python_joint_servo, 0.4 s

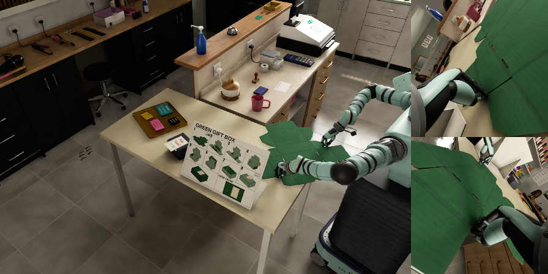R joints 76 39 -80 121 62 -68 69, 380 35 863, -1 0 -100, 55 84 0, 0, tips 11 36 102, 19 40 105, 2 41 105. L joints 56 107 -81 121 50 -23 55, 426 424 872, 7 10 -99, -96 27 -4, 0, tips 10 -40 102, 17 -37 103, 2 -42 106. Torso joints 229. Base. Camera -124 1462 2113, 55 -52 -65, -70 -72 -2
right.servo_j([1.325, 0.684, -1.396, 2.111, 1.083, -1.190, 1.204])
right.gripper.move(0.000)
right.move_thumb(0.011, 0.036, 0.102)
right.move_index(0.019, 0.040, 0.105)
right.move_middle(0.002, 0.041, 0.105)
left.servo_j([0.982, 1.861, -1.422, 2.106, 0.869, -0.408, 0.957])
left.gripper.move(0.000)
left.move_thumb(0.010, -0.040, 0.102)
left.move_index(0.017, -0.037, 0.103)
left.move_middle(0.002, -0.042, 0.106)
torso.move(0.229)
base.move(0.000, 0.000, 0.000)

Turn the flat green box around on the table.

right.servo_j([1.329, 0.723, -1.386, 2.039, 1.122, -1.109, 1.094])
right.move_index(0.019, 0.039, 0.105)
right.move_middle(0.002, 0.042, 0.106)
left.servo_j([0.905, 1.982, -1.466, 2.177, 1.246, -0.133, 0.208])
left.move_thumb(0.015, -0.057, 0.094)
left.move_index(0.015, -0.023, 0.096)
left.move_middle(0.004, -0.033, 0.101)
